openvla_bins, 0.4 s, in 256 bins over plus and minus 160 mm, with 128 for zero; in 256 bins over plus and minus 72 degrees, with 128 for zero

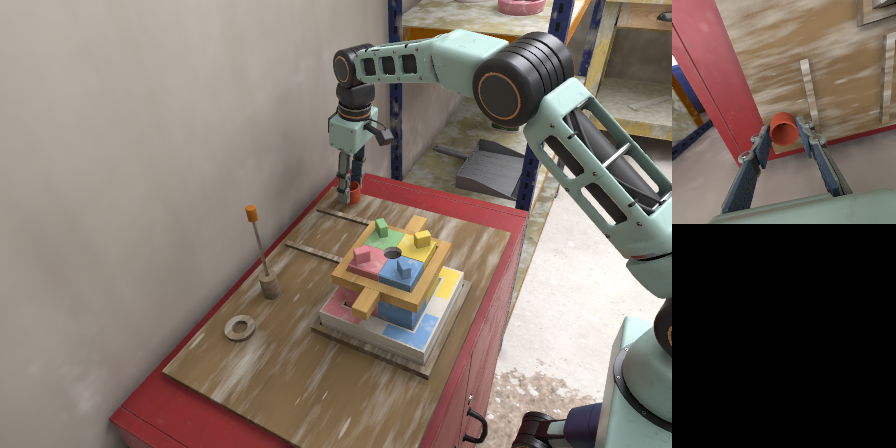R 32 -81 1064, -2 73 68, -50 58 -64, 43. Base. Camera 669, -9 -77 -64

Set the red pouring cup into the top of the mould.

130 120 89 128 128 128 70 128 128 128
